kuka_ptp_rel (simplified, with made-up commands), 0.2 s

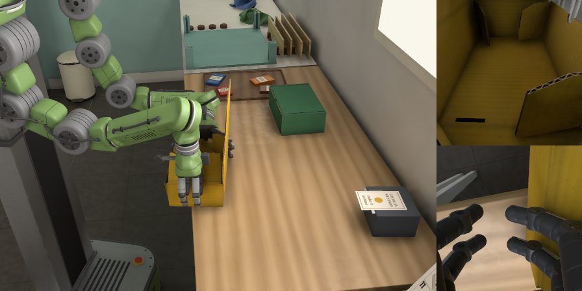R joints 2 -8 62 57 127 142 27, 511 -198 932, 2 3 -100, -12 99 3, 22, tips 18 -33 147, 18 4 140, -18 5 140, -18 -34 147. L joints 13 3 8 75 114 -115 33, 482 40 903, 14 -96 -23, -99 -14 -1, 126, tips 17 95 133, 18 -94 133, -18 -89 136, -18 89 136. Torso joints 757. Base. Camera 790 -1115 1711, -18 82 -55, 98 19 -3

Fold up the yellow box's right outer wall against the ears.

R: PTP_REL {A1 2.52, A2 -0.19, A3 3.45, A4 -0.70, A5 -0.17, A6 2.92, A7 -4.30}
R: GRIP(44.8)
R: SET_thumb({thumb_x 0.0, thumb_y 1.6, thumb_z 0.0})
R: SET_index({index_x 0.0, index_y 6.2, index_z 0.5})
R: SET_middle({middle_x 0.0, middle_y 7.2, middle_z 0.5})
R: SET_ring({ring_x 0.0, ring_y -0.3, ring_z 0.1})
L: PTP_REL {A1 2.70, A2 -0.46, A3 -0.11, A4 -0.27, A5 2.33, A6 -1.56, A7 -0.20}
